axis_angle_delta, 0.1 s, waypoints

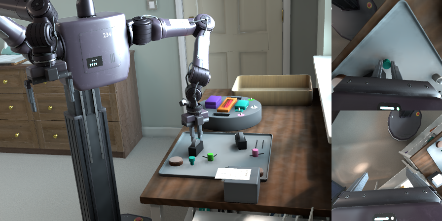R 399 -315 399, 0 0 -100, 0 100 0, 110. L 278 328 37, 0 0 -100, 15 99 0, 23. Base. Camera 1628 -737 778, -78 53 -33, 58 81 -9

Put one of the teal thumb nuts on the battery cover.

right position: 0.0 0.0 0.0; rotation: 0.26 -0.97 0.01 0.1
left position: 0.0 0.0 0.4; rotation: 0.16 0.12 -0.98 0.7; gripper: 0.0
base: 0.0 0.0 0.0
